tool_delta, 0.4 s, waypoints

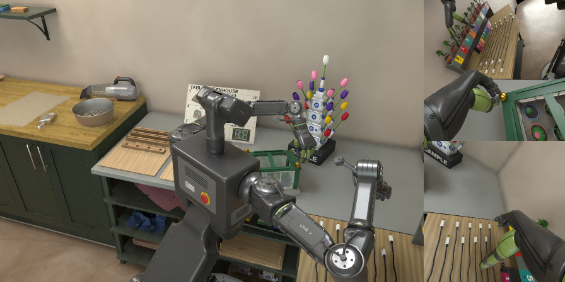R 515 811 899, 0 100 0, 74 0 67, 96, tips 15 -12 123, 21 106 124, 4 106 125, -13 107 122, -28 104 102. L 374 875 1247, 0 100 0, -32 0 95, 3, tips 15 -38 124, 24 -57 125, 6 -57 125, -10 -40 64, -21 -39 58. Base. Camera 1065, -1 53 85, 100 1 0

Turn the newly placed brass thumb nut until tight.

R500500500500500500500t500500500 L503500497500500500526t500514500i500488500m500487500r500500502l500500502 B500500500
